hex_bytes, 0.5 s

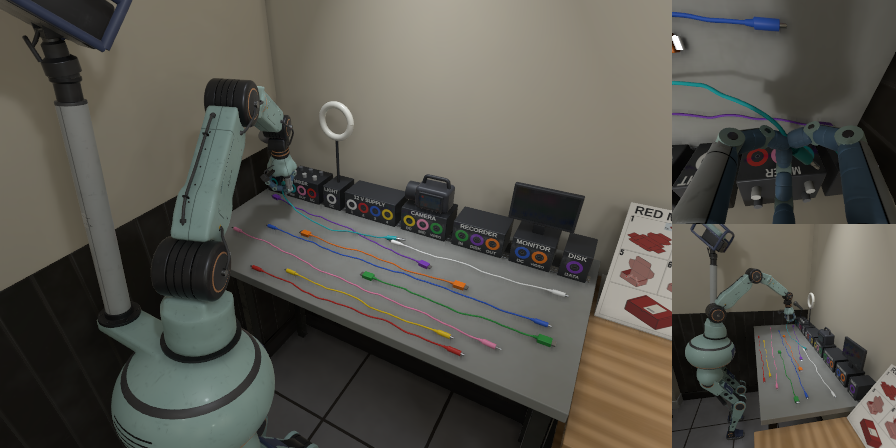R -204 699 1299, -3 98 19, -49 -18 85, 0, tips 0 -1 131, 9 7 130, -8 5 130. Base. Camera 786, -2 54 84, 100 4 0

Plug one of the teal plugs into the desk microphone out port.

A2DA6885A7D37A0C54FAB800800800800800800800800800800800800
